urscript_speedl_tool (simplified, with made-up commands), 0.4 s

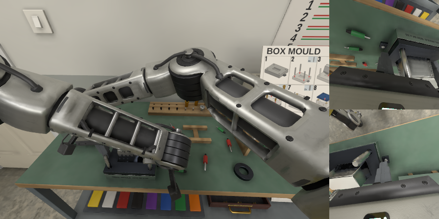R -197 394 278, 10 99 -2, -99 10 3, 0. L -16 395 266, -16 85 50, -99 -15 -6, 0. Base. Head -21 36. Camera 444, 0 59 80, 100 0 0

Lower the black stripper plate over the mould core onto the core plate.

right: speedl(in_tool([-0.001, 0.002, 0.013, 0.00, 0.00, 0.00]), a=5)
right: rq_move(255)
left: speedl(in_tool([0.006, -0.002, 0.010, 0.00, 0.00, 0.00]), a=5)
left: rq_move(255)
set_base([0.000, 0.000, 0.000])
set_head([0.00, 0.00])
